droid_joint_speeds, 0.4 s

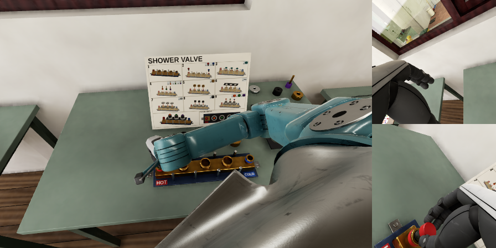R joints 36 44 -69 131 9 -96 87, 369 -174 95, 0 1 -100, 97 -25 0, 18, tips 15 28 124, 24 61 126, 6 62 125. L joints 117 -6 -56 55 57 -109 51, 515 -22 584, 0 0 -100, -100 0 0, 96, tips 15 12 123, 21 -106 124, 4 -106 125. Torso joints 409. Base. Head -42 50. Camera 95 -51 621, 48 -43 -77, -67 -75 0

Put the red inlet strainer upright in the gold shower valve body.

[-0.01, -0.01, -0.01, 0.00, -0.02, -0.01, 0.01, 0.96, 0.000, 0.000, 0.000, 0.000, 0.000, 0.000, 0.000, 0.000, 0.000, 0.00, 0.00, 0.00, 0.00, 0.00, 0.00, 0.00, 0.00, 0.000, 0.000, 0.000, 0.000, 0.000, 0.000, 0.000, 0.000, 0.000, 0.000, 0.000, 0.000, 0.000, 0.00, 0.00]
